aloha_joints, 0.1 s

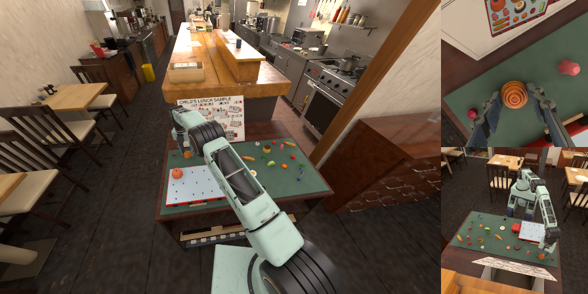R joints -36 73 -3 39 3 68 36, 594 399 37, 0 -1 -100, -3 -100 1, 47. Torso joints 368. Base. Camera 1 142 707, 70 6 -71, 8 -100 0
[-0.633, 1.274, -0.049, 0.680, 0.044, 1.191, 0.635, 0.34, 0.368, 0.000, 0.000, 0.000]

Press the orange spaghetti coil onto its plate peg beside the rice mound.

[-0.633, 1.274, -0.049, 0.680, 0.044, 1.191, 0.635, 0.05, 0.368, 0.000, 0.000, 0.000]
